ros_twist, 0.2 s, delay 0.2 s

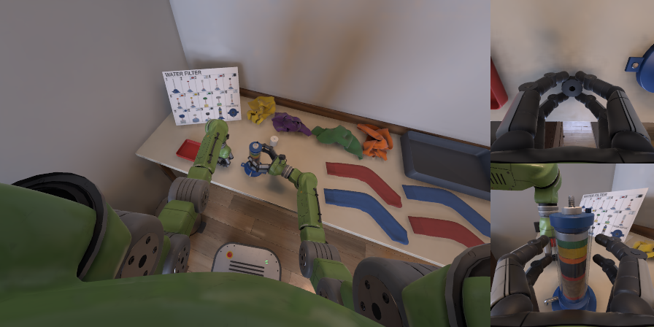R 550 36 140, 42 91 0, 91 -42 0, 69, tips 18 -43 147, 18 43 146, -18 43 146, -18 -43 146. L 551 205 25, -1 -1 -100, -20 -98 1, 8, tips 19 12 146, 18 -13 146, -18 -12 146, -18 12 146. Base. Camera 102 12 786, 52 9 -85, 16 -99 0

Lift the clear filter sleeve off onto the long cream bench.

right_twist: {linear: {x: 0.000, y: 0.000, z: 0.000}, angular: {x: 0.00, y: 0.00, z: 0.00}}
right_gripper: {position: 0.070}
right_thumb: {thumb_x: 0.000, thumb_y: 0.000, thumb_z: 0.000}
right_index: {index_x: 0.000, index_y: 0.000, index_z: 0.000}
right_middle: {middle_x: 0.000, middle_y: 0.000, middle_z: 0.000}
right_ring: {ring_x: 0.000, ring_y: 0.000, ring_z: 0.000}
left_twist: {linear: {x: 0.001, y: 0.000, z: -0.009}, angular: {x: 0.00, y: 0.01, z: -0.02}}
left_gripper: {position: 0.000}
left_thumb: {thumb_x: -0.002, thumb_y: -0.006, thumb_z: -0.001}
left_index: {index_x: 0.005, index_y: 0.020, index_z: -0.005}
left_middle: {middle_x: 0.005, middle_y: 0.018, middle_z: -0.005}
left_ring: {ring_x: 0.000, ring_y: -0.012, ring_z: -0.006}
cmd_vel: {linear: {x: 0.000, y: 0.000}, angular: {z: 0.00}}
